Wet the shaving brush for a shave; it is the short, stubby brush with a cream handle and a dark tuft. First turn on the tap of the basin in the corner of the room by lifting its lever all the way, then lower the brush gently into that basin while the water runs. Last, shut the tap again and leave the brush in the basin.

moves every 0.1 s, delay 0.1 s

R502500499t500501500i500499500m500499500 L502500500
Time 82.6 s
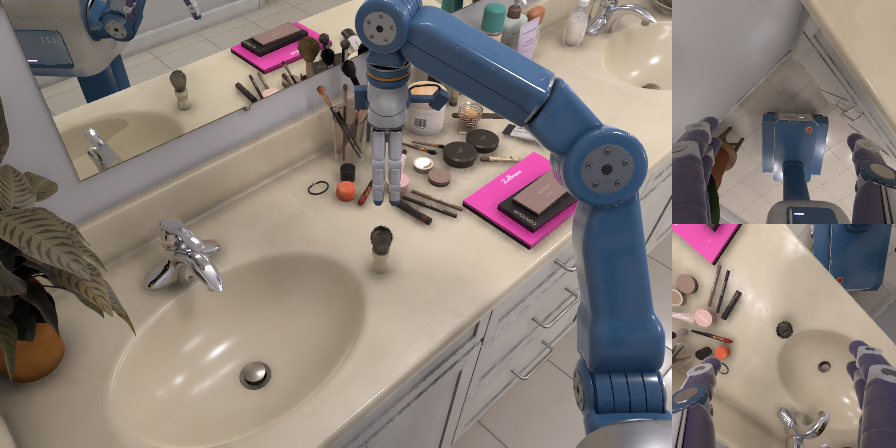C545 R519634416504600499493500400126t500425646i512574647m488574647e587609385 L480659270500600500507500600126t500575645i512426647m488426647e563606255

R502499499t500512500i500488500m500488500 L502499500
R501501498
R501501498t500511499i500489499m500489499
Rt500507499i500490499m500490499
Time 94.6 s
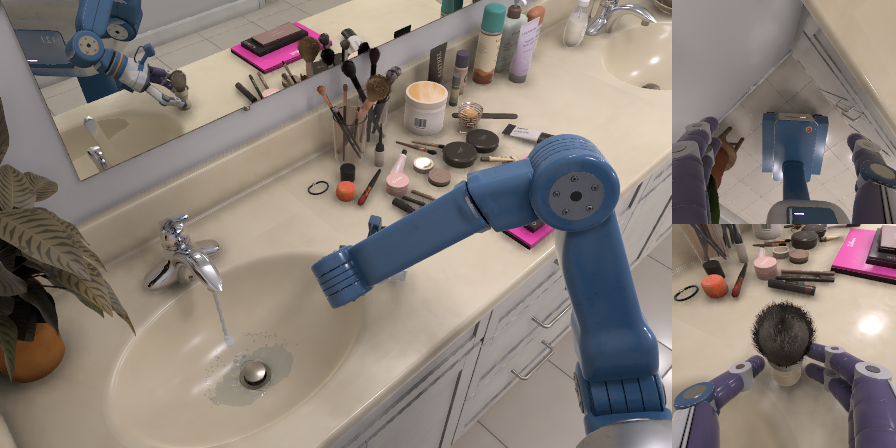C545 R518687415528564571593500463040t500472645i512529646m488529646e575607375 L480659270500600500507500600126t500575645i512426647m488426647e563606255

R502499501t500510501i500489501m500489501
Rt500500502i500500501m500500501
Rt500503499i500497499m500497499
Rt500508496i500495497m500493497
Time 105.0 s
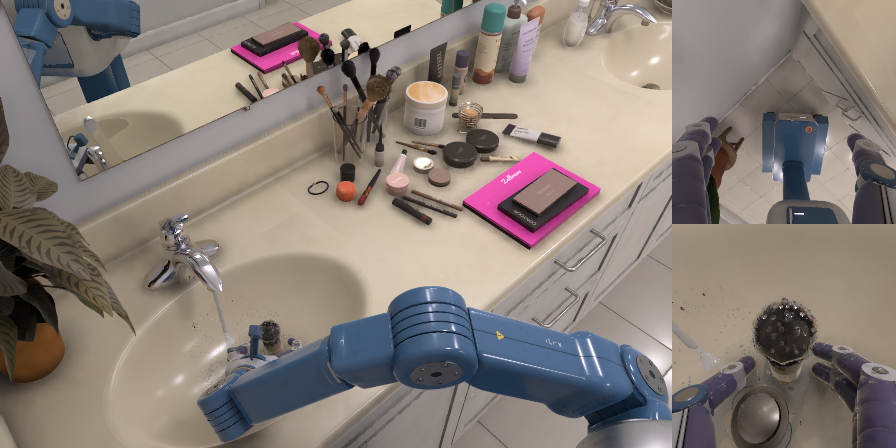C545 R469717388513560579599495487057t500462645i512537646m488537647e532636340 L480659270500600500507500600126t500575645i512426647m488426647e564606255

hold
hold
hold
hold
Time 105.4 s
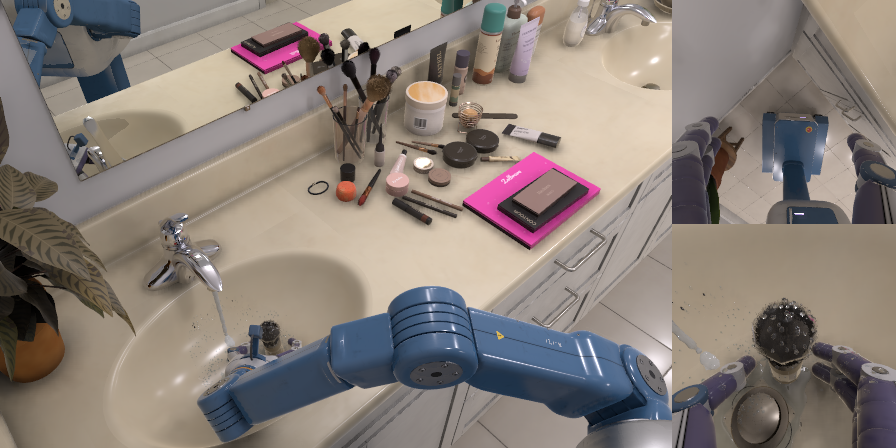C545 R469717388513560579599495487057t500462645i512537646m488537647e532636340 L480659270500600500507500600126t500575645i512426647m488426647e564606255

hold
hold
hold
hold
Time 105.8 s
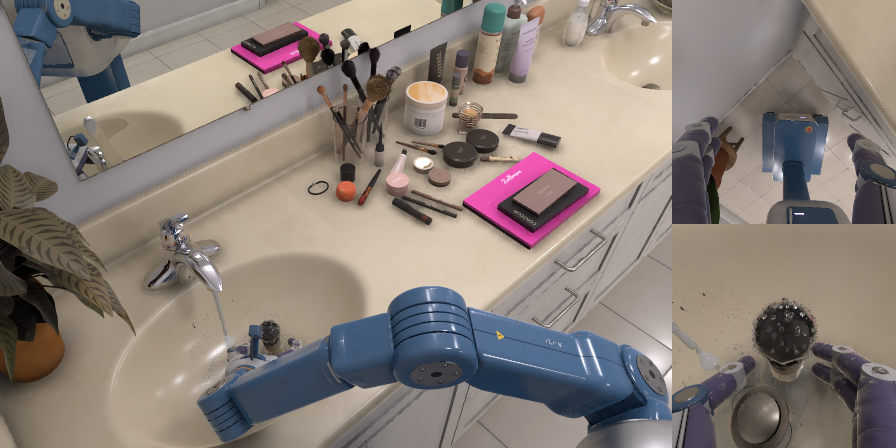C545 R469717388513560579599495487057t500462645i512537646m488537647e532636340 L480659270500600500507500600126t500575645i512426647m488426647e564606255

hold
hold
hold
hold
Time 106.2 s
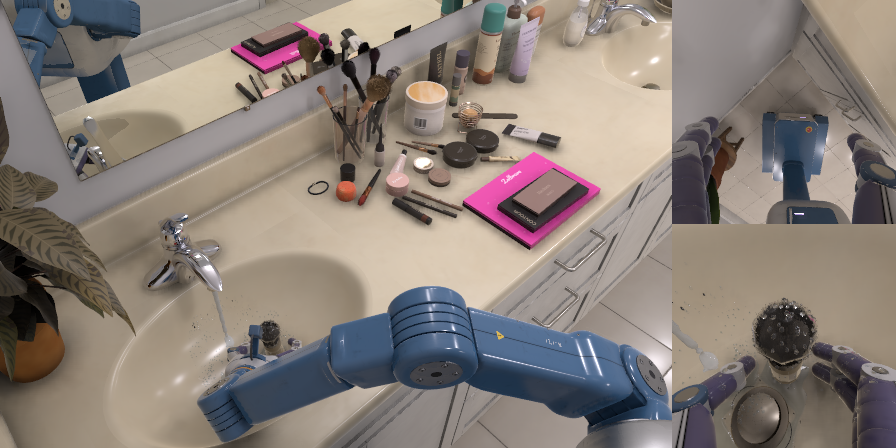C545 R469717388513560579599495487057t500462645i512537646m488537647e532636340 L480659270500600500507500600126t500575645i512426647m488426647e564606255

hold
hold
hold
hold
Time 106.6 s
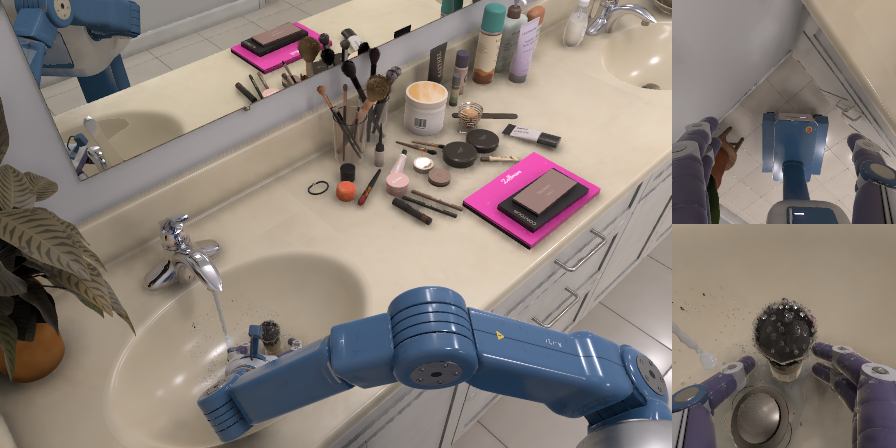C545 R469717388513560579599495487057t500462645i512537646m488537647e532636340 L480659270500600500507500600126t500575645i512426647m488426647e564606255

hold
hold
hold
hold
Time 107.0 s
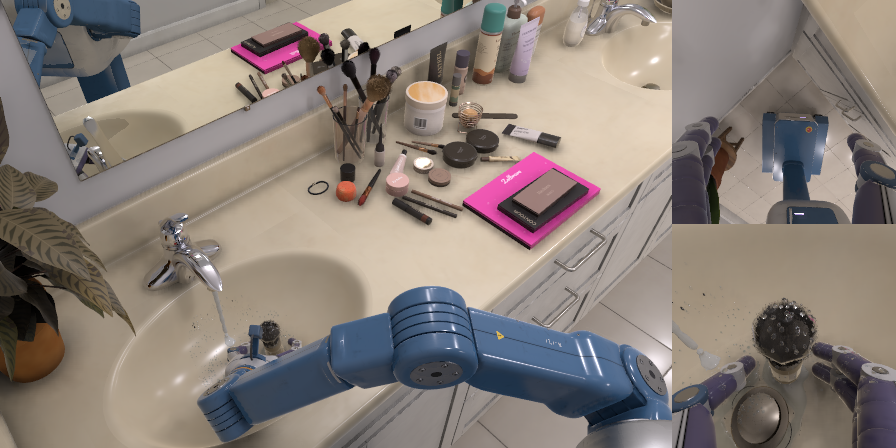C545 R469717388513560579599495487057t500462645i512537646m488537647e532636340 L480659270500600500507500600126t500575645i512426647m488426647e564606255

hold
hold
hold
hold
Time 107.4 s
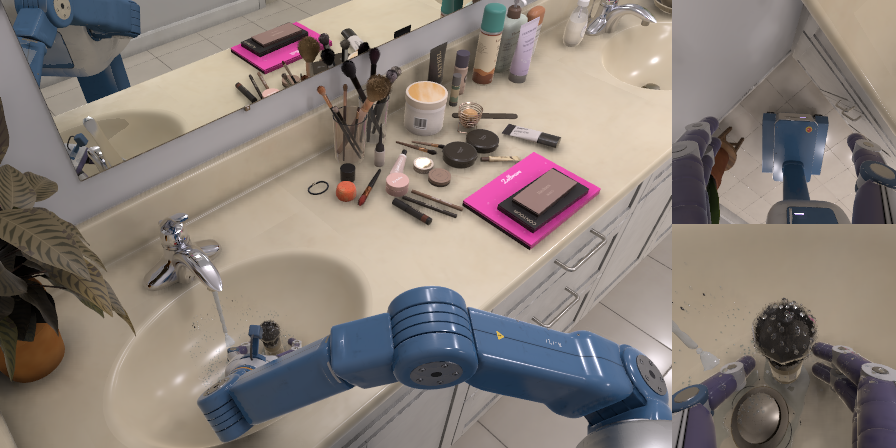C545 R469717388513560579599495487057t500462645i512537646m488537647e532636340 L480659270500600500507500600126t500575645i512426647m488426647e564606255

hold
hold
hold
hold
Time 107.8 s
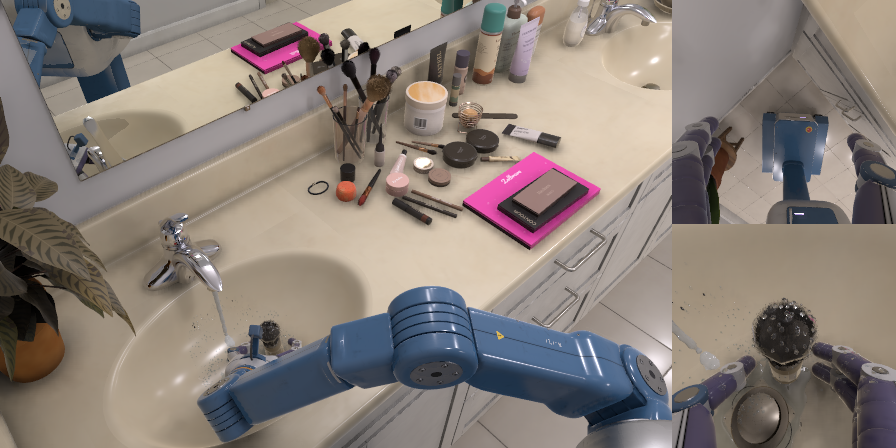C545 R469717388513560579599495487057t500462645i512537646m488537647e532636340 L480659270500600500507500600126t500575645i512426647m488426647e564606255

hold
hold
hold
hold
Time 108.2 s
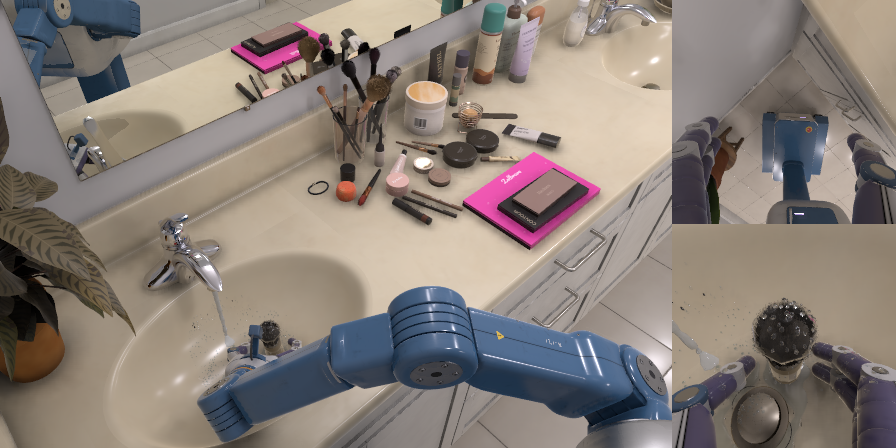C545 R469717388513560579599495487057t500462645i512537646m488537647e532636340 L480659270500600500507500600126t500575645i512426647m488426647e564606255

hold
hold
hold
hold
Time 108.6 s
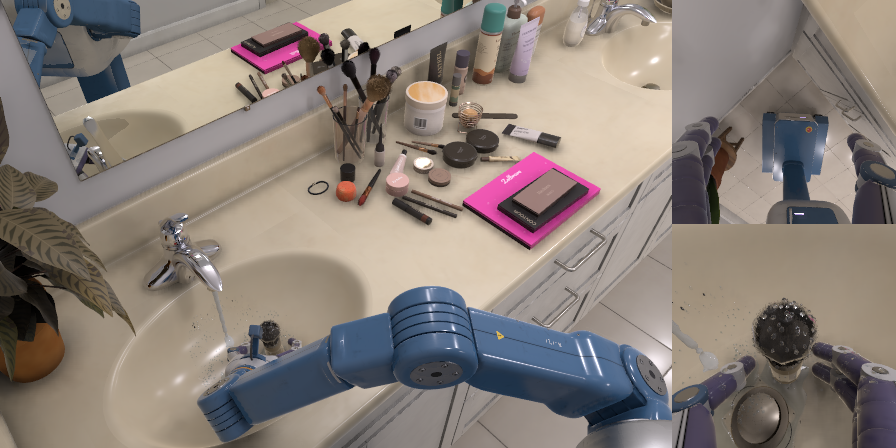C545 R469717388513560579599495487057t500462645i512537646m488537647e532636340 L480659270500600500507500600126t500575645i512426647m488426647e564606255

hold
hold
R501495492
R500490486
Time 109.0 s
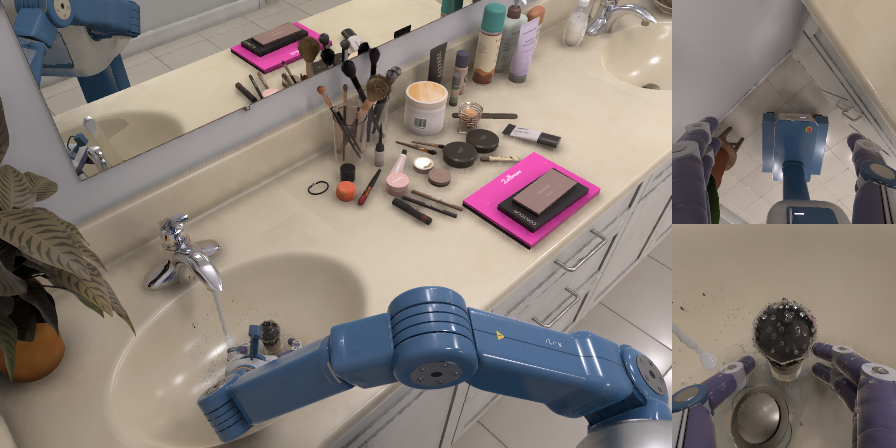C545 R469717388514560579599495486057t500462645i512537646m488537647e532636340 L480659270500600500507500600126t500575645i512426647m488426647e564606255

R500479485
R501469490500500501500
R502458496501500503500
R503451502501500503500
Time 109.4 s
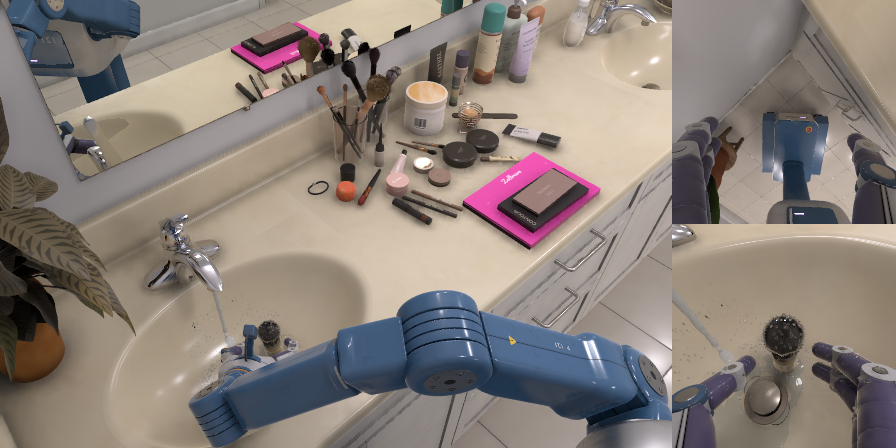C545 R468707383513560579599497487057t500462645i512537646m488537647e535633335 L480659270500600500507500600126t500575645i512426647m488426647e563606255

R501449507501498503500
R499452511502496502500
R496454516504493500500
R493454519505489500500
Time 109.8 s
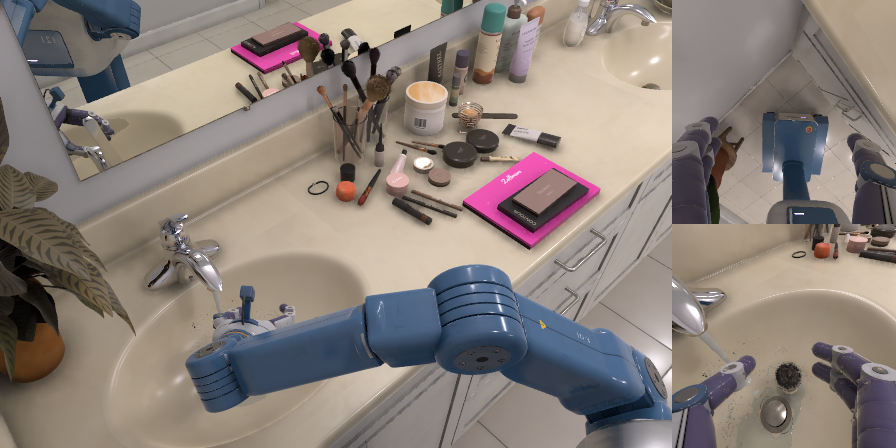C545 R467685386507558581600501491057t500462645i512537646m488537647e542623336 L480659270500600500507500600126t500575645i512426647m488426647e563606255

R491456520505486500500
R490455519506485500500
R490454514507486501500
R490452509508486501500
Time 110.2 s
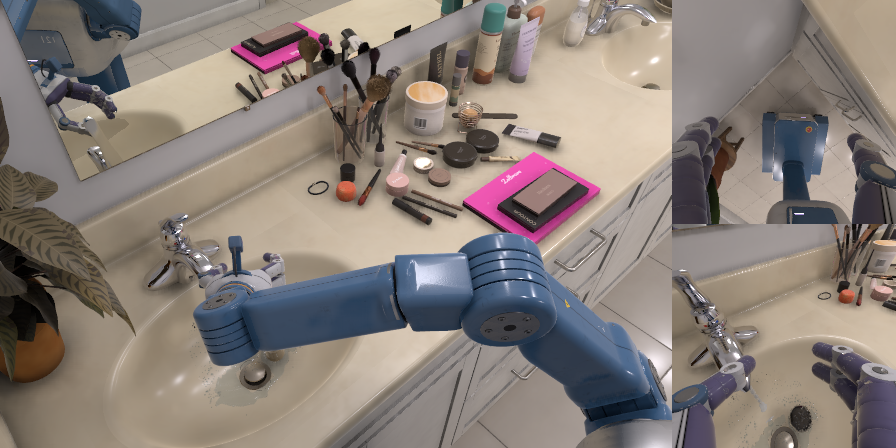C545 R462666395490552585599500512057t500462645i512537646m488537647e550616341 L480659270500600500507500600126t500575645i512426647m488426647e563606255

R491451505510487502500
R492454504510489503500
R487468511507492502500
R481486520504496501500
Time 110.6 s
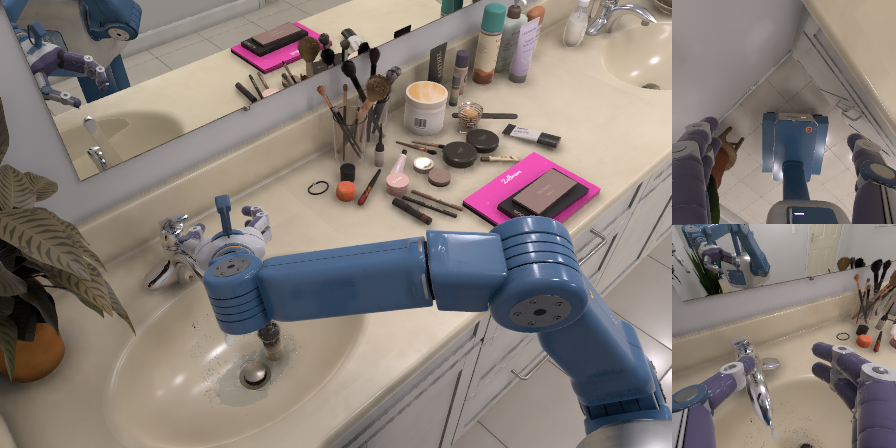C545 R457645398473540588596500530057t500462645i512537646m488537647e557610342 L480659270500600500507500600126t500575645i512426647m488426647e563606255

R481500525
R486506524
R492506519
R496506512
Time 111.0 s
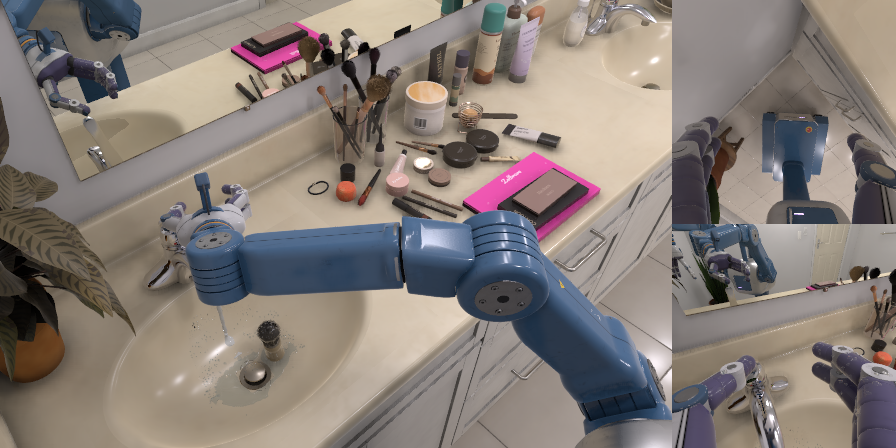C545 R448645408471538588595499531057t500462645i512537646m488537647e550615349 L480659270500600500507500600126t500575645i512426647m488426647e564606255

R502509503
R507513495
R512515489
R514516486
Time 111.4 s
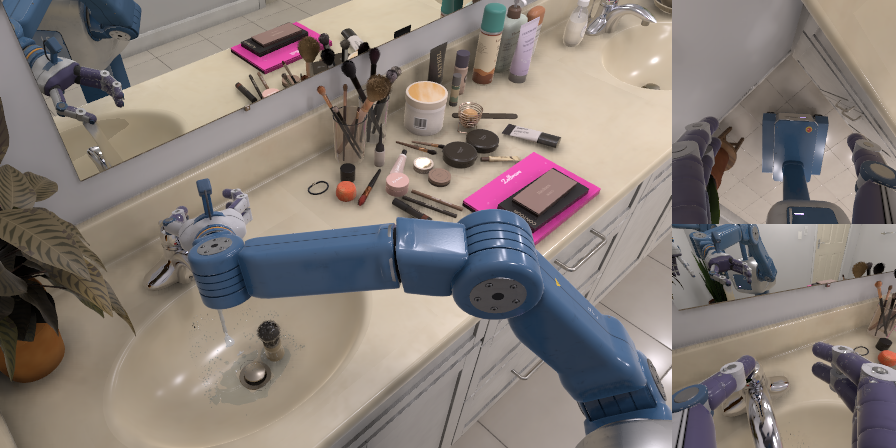C545 R449650409471538588595500531057t500462645i512537646m488537647e549616350 L480659270500600500507500600126t500575645i512426647m488426647e564606255

R513517487
R510516490500500500500
R508513493
R507511495
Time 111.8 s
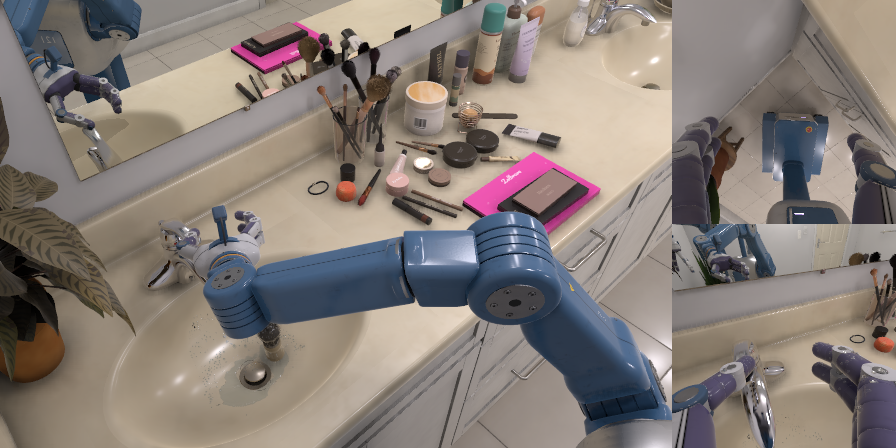C545 R453657404471537588595500532058t500462645i512537646m488537647e552613346 L480659270500600500507500600126t500575645i512426647m488426647e563606255

R505506497
R503503499
Rt500501500
hold
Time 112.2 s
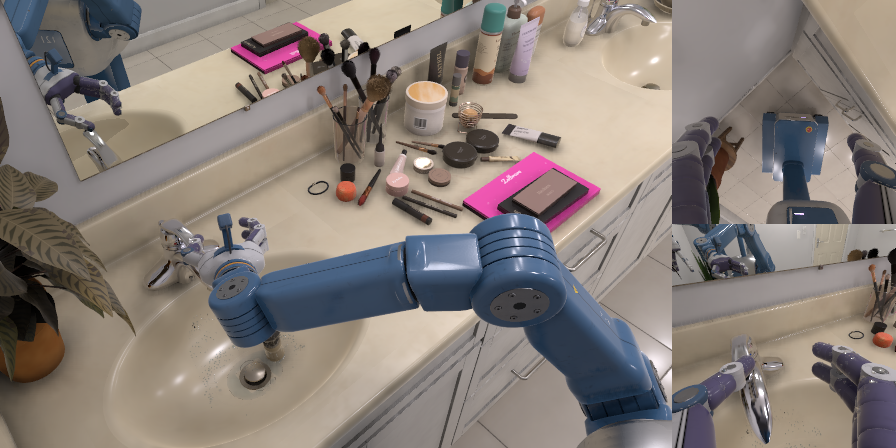C545 R454659403471537588595501531058t500461645i512537646m488537647e553613345 L480659270500600500507500600126t500575645i512426647m488426647e563606255

hold
R502504499
R502506499
hold
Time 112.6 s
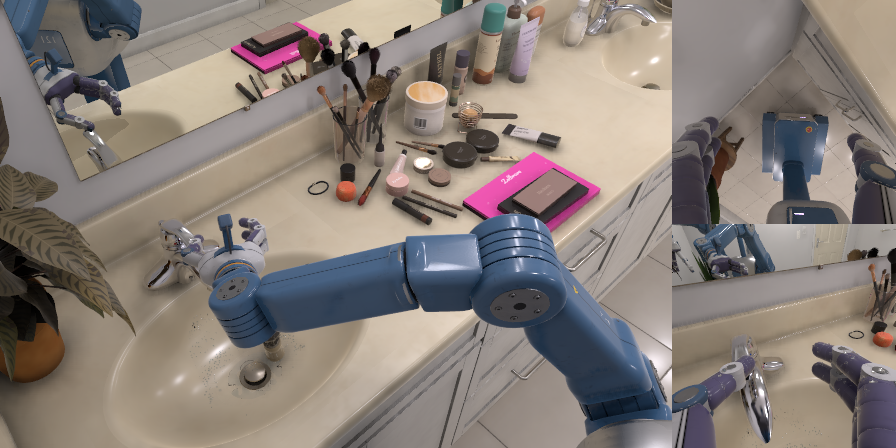C545 R454659402470537588595502531058t500461645i512537646m488537647e553613345 L480659270500600500507500600126t500575645i512426647m488426647e563606255

hold
R502499496t500502500
R502491492
R503482484499500498500
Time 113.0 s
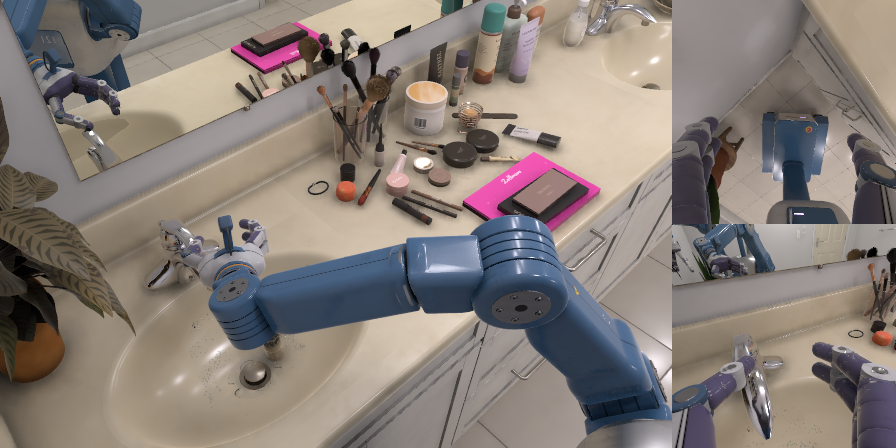C545 R454658401471537588595501531057t500462645i512537646m488537647e553613344 L480659270500600500507500600126t500575645i512426647m488426647e563606255

R507477476498500499500t500499500
R515480471495499498500t500499500
R523485469492500497500
R526490473490500497500
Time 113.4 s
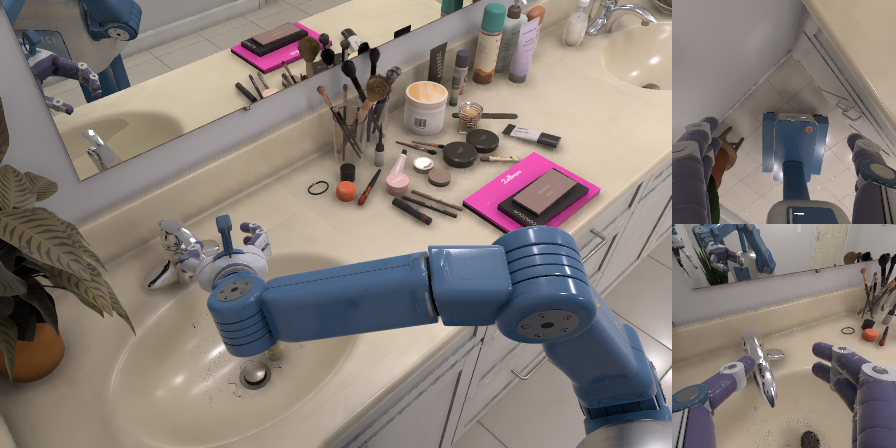C545 R458650391471543586595500532057t500462645i512537646m488537647e557610338 L480659270500600500507500600126t500575645i512426647m488426647e563606255

R524494478491500497500
R520496483492500497500
R516498487493500497500
R510499493
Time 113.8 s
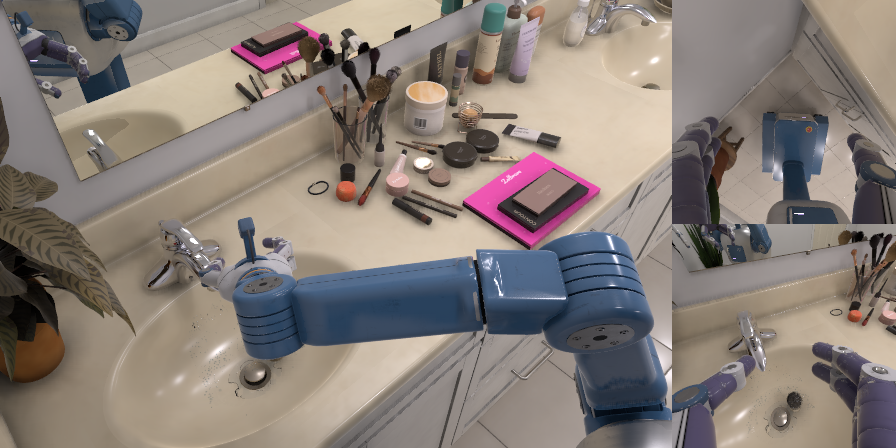C545 R467648381473554580595500532057t500462645i512537646m488537647e567606331 L480659270500600500507500600126t500575645i512426647m488426647e563606255

hold
hold
hold
hold
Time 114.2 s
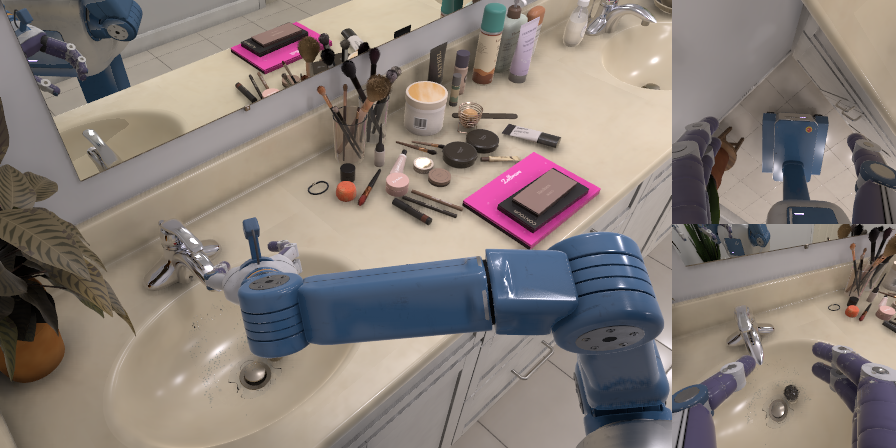C545 R469649380474556579595500532057t500462645i512537646m488537647e569605330 L480659270500600500507500600126t500575645i512426647m488426647e563606255

hold
hold
hold
hold
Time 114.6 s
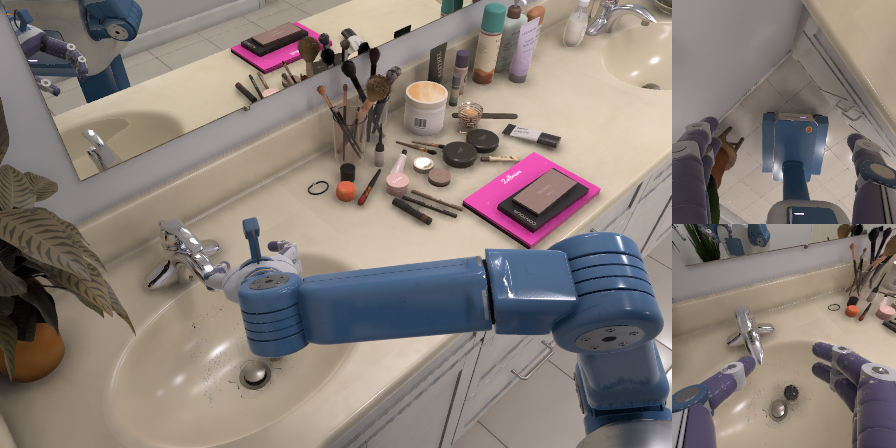C545 R469649380474556579595500532057t500462645i512537646m488537647e569605331 L480659270500600500507500600126t500575645i512426647m488426647e563606255

hold
hold
hold
hold
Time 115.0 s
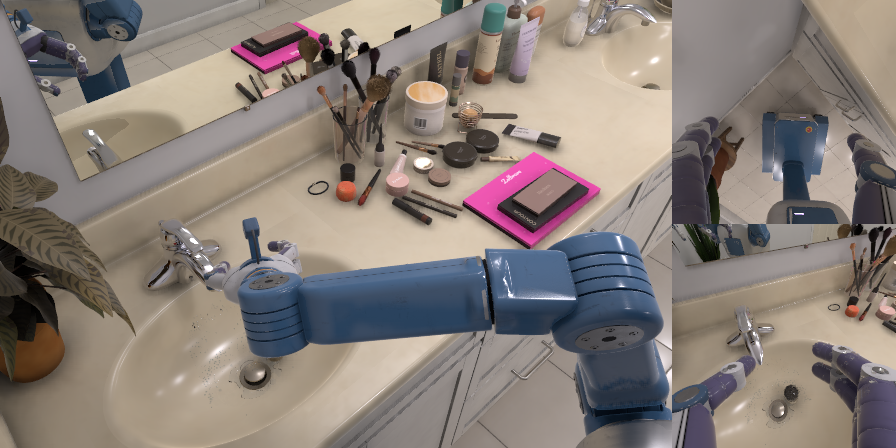C545 R469649380474556579595500532057t500462645i512537646m488537647e569605331 L480659270500600500507500600126t500575645i512426647m488426647e563606255

hold
hold
hold
hold
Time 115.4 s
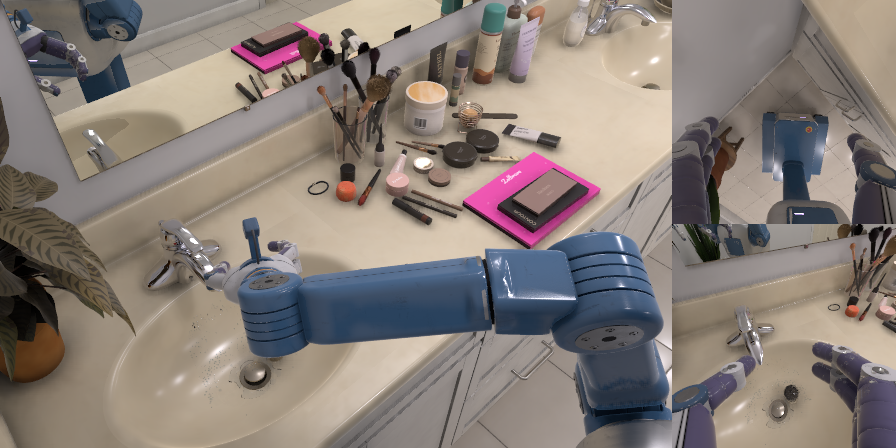C545 R469649380474556579595500532057t500462645i512537646m488537647e569605331 L480659270500600500507500600126t500575645i512426647m488426647e563606255

done
